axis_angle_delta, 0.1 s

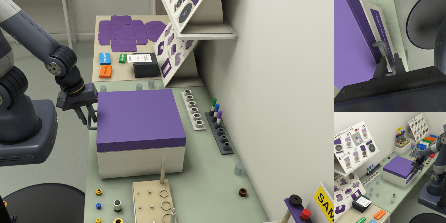R 309 -59 145, 25 0 -97, -97 1 -25, 23. Base. Camera 400 -862 792, 16 78 -61, 99 -16 6

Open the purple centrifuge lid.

position: 0.0 0.0 0.0; gripper: 0.7
base: 0.0 0.0 0.0
